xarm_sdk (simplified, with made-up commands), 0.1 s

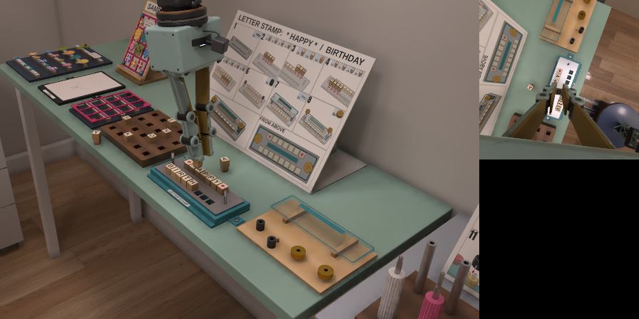R 802 -232 108, 2 -17 -98, -98 -21 1, 16. Camera 269 -940 615, 57 64 -52, 76 -65 4
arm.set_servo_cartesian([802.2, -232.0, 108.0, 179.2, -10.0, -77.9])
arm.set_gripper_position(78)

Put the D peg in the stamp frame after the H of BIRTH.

arm.set_servo_cartesian([782.4, -255.3, 100.9, 179.7, -12.3, -88.1])
arm.set_gripper_position(56)
